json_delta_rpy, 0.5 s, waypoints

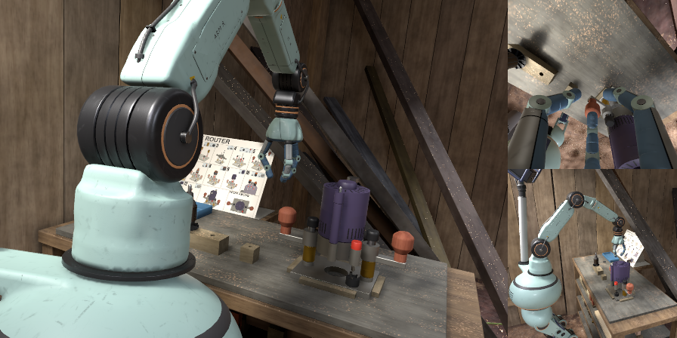R 511 -148 225, -1 -1 -100, -16 -99 1, 39, tips 0 -28 147, 23 13 147, -24 14 147. Base. Camera -511 -214 422, 97 13 -18, 15 -98 9

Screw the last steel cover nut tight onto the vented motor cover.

{"arm": {"position": {"x": 41.9, "y": 114.0, "z": -43.6}, "rotation": {"roll": 0.4, "pitch": -0.5, "yaw": 35.0}, "thumb": {"thumb_x": 0.0, "thumb_y": -0.2, "thumb_z": 0.1}, "index": {"index_x": 0.1, "index_y": 0.0, "index_z": -0.1}, "middle": {"middle_x": 0.5, "middle_y": 0.4, "middle_z": -0.1}}}
